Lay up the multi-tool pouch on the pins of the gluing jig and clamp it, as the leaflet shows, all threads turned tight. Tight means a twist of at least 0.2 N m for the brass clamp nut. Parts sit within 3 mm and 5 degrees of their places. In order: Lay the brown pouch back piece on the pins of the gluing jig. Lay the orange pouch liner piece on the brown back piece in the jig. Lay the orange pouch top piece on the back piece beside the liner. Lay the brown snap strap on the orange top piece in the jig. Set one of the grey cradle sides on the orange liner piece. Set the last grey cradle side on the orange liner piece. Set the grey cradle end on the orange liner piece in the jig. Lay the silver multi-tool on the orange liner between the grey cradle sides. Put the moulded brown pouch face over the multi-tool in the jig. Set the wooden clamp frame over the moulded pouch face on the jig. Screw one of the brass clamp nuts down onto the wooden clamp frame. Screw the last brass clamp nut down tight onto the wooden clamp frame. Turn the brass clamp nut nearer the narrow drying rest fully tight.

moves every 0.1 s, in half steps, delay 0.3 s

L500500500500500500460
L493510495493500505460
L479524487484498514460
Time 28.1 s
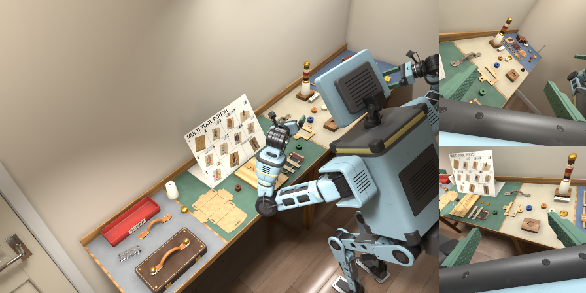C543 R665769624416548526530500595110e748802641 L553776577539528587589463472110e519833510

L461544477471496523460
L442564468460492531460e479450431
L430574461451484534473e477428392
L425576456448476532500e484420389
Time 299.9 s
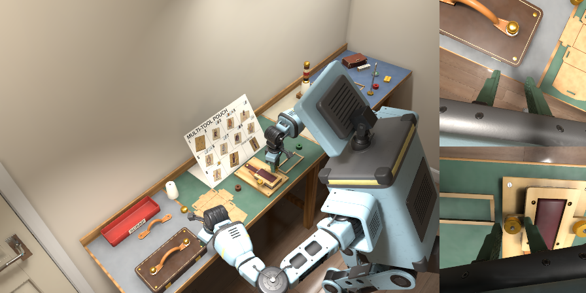C543 R533842565501600500452500412036e597783610 L454826462471594520555500583041e513780388

R500500498502608500500
R500500498500608502500
R500500498500604502500
R500500498500580500500
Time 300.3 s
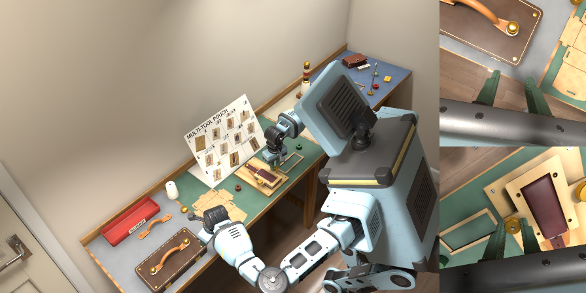C543 R533842566501600500405501468024e597785609 L454826462471594520555500583041e513780388

R500500498500552500500
R500500498500540500500
R500500498500538500500
R500500498500536500500
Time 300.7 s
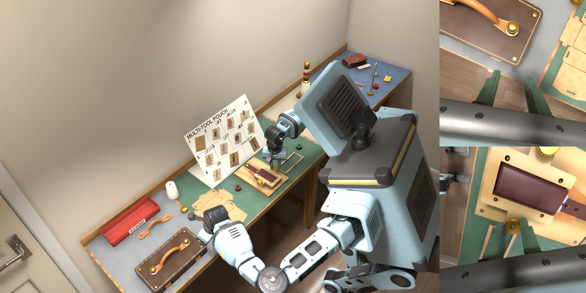C543 R534842566501600500404501527024e598786609 L454826462471594520555500583041e513780388

R498500498500536500500
R498500498500536500500e498496500
R498500498500536500500
R498500498502536500500
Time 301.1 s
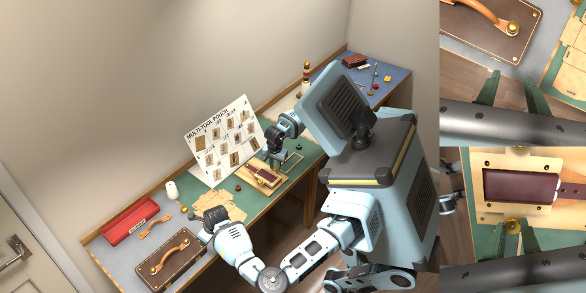C543 R534842566501600499413501549024e598787609 L454826462471594520555500583041e513780388

R498500498502536500500
R498500498500536502500
R498500498500542502500
R498500498500568502500
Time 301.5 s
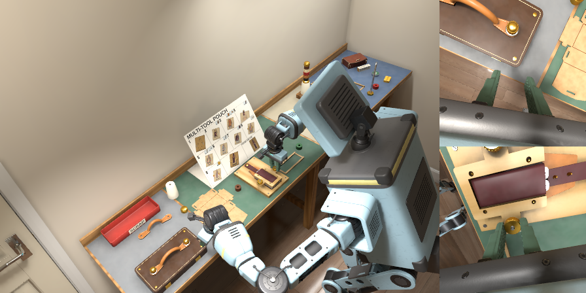C543 R534842566501600500429501571024e597787609 L454826462471594520555500583041e513781388

R498500498500588502500
R498500498500576500500
R498500498500552500500
R498500498502540500500
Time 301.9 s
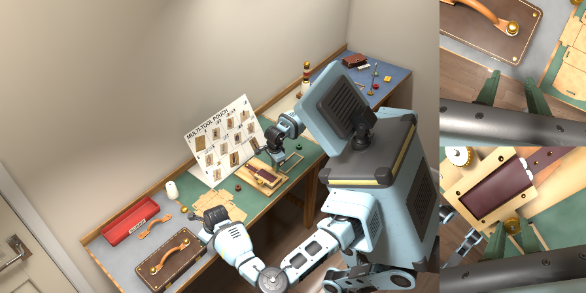C543 R534842566501600500465501594024e598788609 L454826462471594520555500583041e513781388

R498500498502536500500
R498500498500536502500
R498500498500538502500
R498500498500538500500
